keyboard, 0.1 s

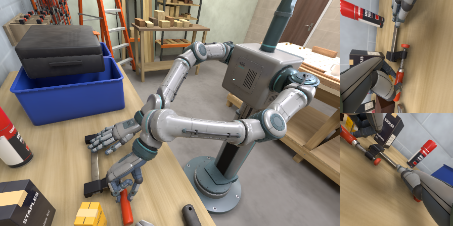R -141 494 385, -21 97 -10, -89 -23 -40, 27, tips 55 104 75, 27 141 91, 5 150 96, -18 142 92, -39 120 81. L -77 449 196, 13 83 -54, 99 -13 3, 0, tips 16 -38 120, 15 -68 123, 7 -32 70, -8 -28 64, -17 -31 56. Camera 470, 6 61 79, 100 -9 0

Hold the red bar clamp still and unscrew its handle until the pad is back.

R> x3 L> i1 l1 thumb -2 11 6 index -3 -16 7 ring 0 1 2
